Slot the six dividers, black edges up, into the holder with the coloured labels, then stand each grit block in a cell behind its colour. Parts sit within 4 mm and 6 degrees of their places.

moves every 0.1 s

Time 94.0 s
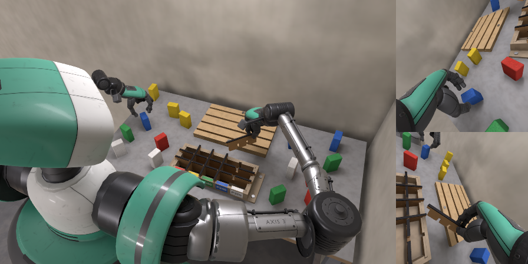C547 R530688417500600503460498591001t515539624i524555625m506555625r490541557l478541551e551637311 L427697465501600498413499451038t515480625i524427625m507427625r490459566l478461560e335642408

R480501472500464501500
R480502473500464501500e500500498
R482504475500466502500e500500501
R484505477500470502500 L500500500500499500500
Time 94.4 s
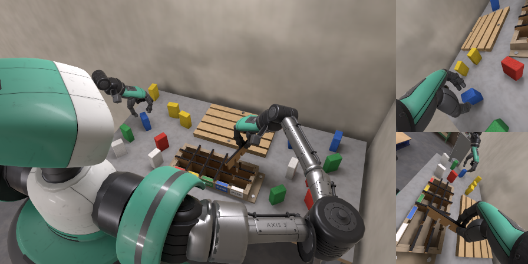C547 R522689407498600503421496561001t515539624i524555625m506555625r490542556l478542551e552637309 L427697465500600498413499451038t515480625i524427625m507427625r490459566l478461560e335642408

R488505483500478501500
R493504490500486501500
R497502495
hold
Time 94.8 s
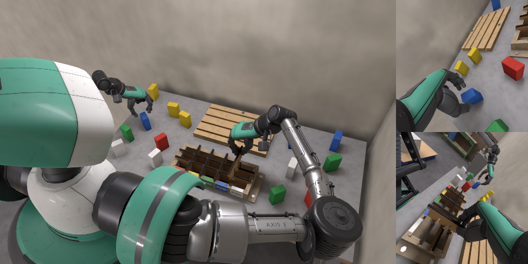C547 R519690402496600503410495542001t515539624i524555625m506555625r490542556l478542551e551638310 L427697465500600498413499450038t515480625i524427625m507427625r490459566l478461560e335642408

R499499500499500500500
hold
hold
R501506500499499501500 L500501500t500497500i500502500m500502500
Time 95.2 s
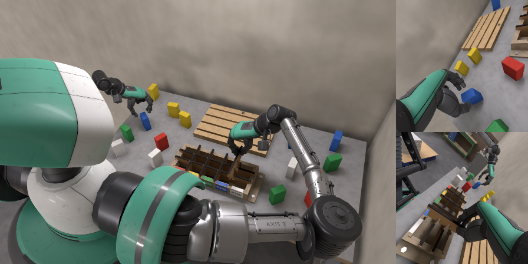C547 R518690402496600502409496542001t515539624i524555625m506555625r490542556l478542551e551638310 L427697465500600498413499450038t515480625i524427625m507427625r490459566l478461560e335642408

R501510500498498502500 L501503499t500495500
R501512500 L502506499t500498500
R500511500 L502509499501500500500t500496500i500502500m500502500
R500511500 L501511499t500501500i500501500m500501500
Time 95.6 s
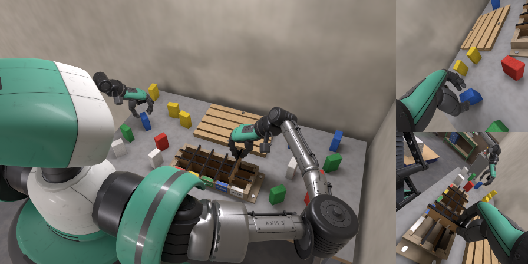C547 R519695402494600501409495541001t515539624i524555625m506555625r490542556l478542551e551640312 L428699464500600499413500450032t515476625i524429625m507429625r490459566l478461560e336643408

R500511499 L500510499
R500512499 L499508500
R500514500 L499505500
R500517500
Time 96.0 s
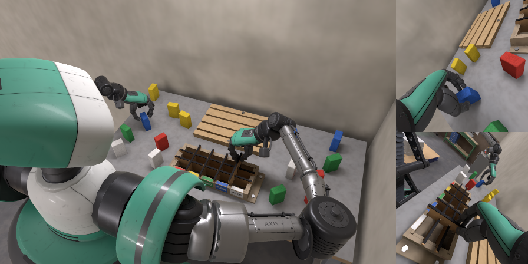C547 R519700402494600501409495541001t515539624i524555625m506555625r490542556l478542551e550642312 L428703464500600499413500450032t515477625i524430625m507430625r490459566l478461560e336644407

R500518500
R500515500 L500500500
R500511500
hold
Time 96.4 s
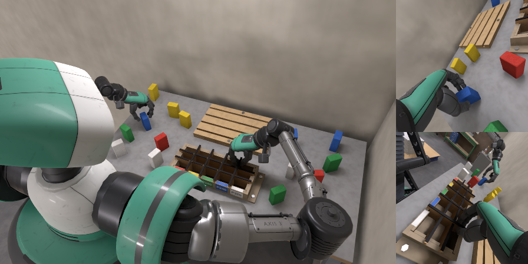C547 R518706402494600501409495541001t515539624i524555625m506555625r490542556l478542551e550644313 L428703464500600499413500450032t515477625i524430625m507430625r490459566l478461560e336644407

R501503500
hold
L501500500
Rt501510497i499495498m500496498r500501500 Lt500497500i500503500m500502500
R501502500499500500500t500503499i500498499m500498499 Lt500495500i500505500m500504500
R501501500t500499500i500501500m500501500r500499500 L500501500t500495500i500505500m500504500
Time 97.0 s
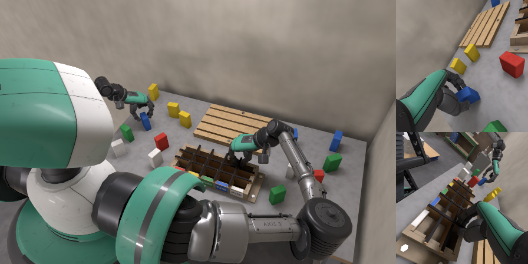C547 R518706402494600501409494540001t515538624i524555625m507555624r490542556l478542551e549644313 L428703464500600499413500450030t515476625i524431625m507431625r490459566l478461560e336644407

Rt500499500i500502500m500501500r500499500 Lt500495500i500505500m500504500
R501499500t500499499i500502500m500502500 Lt500495500i500505500m500504500
R500492500t500498500i500503500m500503501 Lt500500499i500501500m500502500
R501483500t500495500i500506500m500507501r500500501l500499501 Lt500495498i499502499
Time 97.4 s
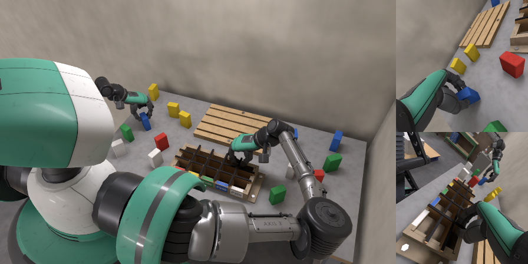C547 R519706402494600500409495540005t515536624i524557625m507556624r490542556l478542551e550644313 L428703464500600499413500450022t515472625i524436626m507435625r490459566l478461560e336644407

R505475503500504500500t500489500i500511500m500512501r500499504 Lt501490497i499504498m500503498r500500497l501500498
R512474506500509500500t500485500i500515500m500516500l501498505 L500499500t501485497i499506498m499505498
R524482513500517499500t500482500i500517500m500517500r500499507l501499503 L502493499t501487497l501499497
R536492520500525499500t500484500i500516500m500516500l501499506e502492498 L505483496500499500500i499507498r500500497l501499497
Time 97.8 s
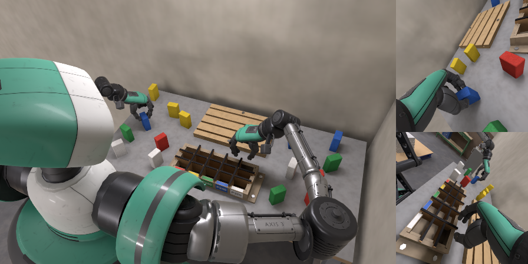C547 R524696405495600501415495552036t515521624i524573625m507573625r490540561l478540554e551641311 L428702464500600499413500450020t515471624i524436625m506435625r490459563l479461558e336644407

R544499525499531499500r500500504e502492500 L512469489500497500500
R548500527499534498500r500500502l500499504e501495502 L521459481500496500500r500500497l500500498
R549500527500535498500r500500502l500500502e500498505 L531458471500494500500r500500497l500500498
R550499528500535498500l500500501 L539463464500492500500
